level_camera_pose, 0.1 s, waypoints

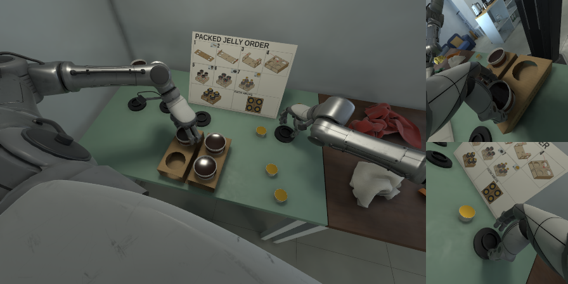R 308 616 465, 0 100 0, -28 0 96, 56, tips 13 15 134, 25 87 136, 7 87 135, -11 43 72. L -104 584 410, 0 100 0, -73 0 68, 73, tips 11 -6 134, 26 -94 135, 7 -96 135, -12 -46 60. Base. Head 28 57. Camera 666, 0 84 54, 100 0 0
R577654366500600500472500596056t500500500i500500500m500500500r500500500 L474646353500600500427500568073t500500500i500500500m500500500r500500500 B500500500 E500500

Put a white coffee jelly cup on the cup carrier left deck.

R577654366500600500471500596055m500501500r500501500 L474641353500600500427500568084t499505500i500494500m500494500r501502506 E497498
